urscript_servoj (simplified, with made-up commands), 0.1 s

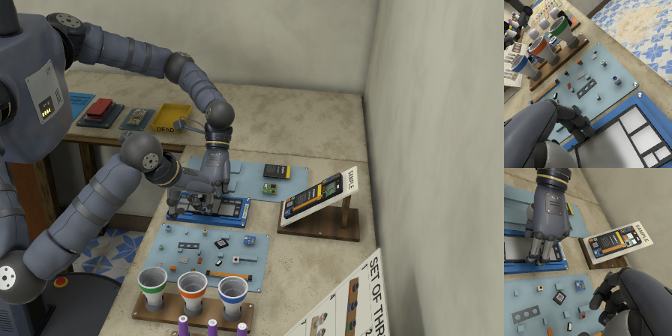R joints 36 38 -20 117 62 -92 -2, 495 -188 946, 1 0 -100, 71 71 0, 16, tips 17 25 106, 17 69 107, 6 44 74, -10 40 66, -21 39 59. L joints 65 30 -77 93 87 -58 -34, 494 3 832, 2 -1 -100, -1 100 -1, 55, tips 14 -9 124, 24 -78 124, 6 -81 124, -10 -42 56, -22 -42 51. Torso joints 650. Base. Camera 714 -1049 1644, -9 83 -55, 99 13 3
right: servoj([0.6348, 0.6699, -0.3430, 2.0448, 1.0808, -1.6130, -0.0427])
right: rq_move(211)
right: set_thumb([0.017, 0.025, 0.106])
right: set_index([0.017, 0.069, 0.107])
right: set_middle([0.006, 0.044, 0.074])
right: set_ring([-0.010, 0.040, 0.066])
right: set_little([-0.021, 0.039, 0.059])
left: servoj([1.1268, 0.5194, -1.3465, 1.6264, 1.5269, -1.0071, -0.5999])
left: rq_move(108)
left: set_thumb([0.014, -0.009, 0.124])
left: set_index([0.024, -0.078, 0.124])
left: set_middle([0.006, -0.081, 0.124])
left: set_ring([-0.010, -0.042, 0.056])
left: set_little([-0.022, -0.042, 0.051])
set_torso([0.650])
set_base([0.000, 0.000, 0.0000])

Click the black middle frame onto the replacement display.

right: servoj([0.6417, 0.6668, -0.3455, 2.0341, 1.0821, -1.6145, -0.0463])
right: set_thumb([0.018, 0.025, 0.106])
right: set_middle([0.006, 0.044, 0.075])
right: set_little([-0.021, 0.039, 0.060])
left: servoj([1.1136, 0.5135, -1.3540, 1.6033, 1.5297, -1.0071, -0.6194])
left: rq_move(148)
left: set_thumb([0.016, -0.026, 0.123])
left: set_index([0.024, -0.075, 0.125])
left: set_middle([0.007, -0.075, 0.123])
left: set_ring([-0.011, -0.042, 0.057])
left: set_little([-0.021, -0.042, 0.051])
set_torso([0.649])
set_base([0.000, 0.000, -0.0005])
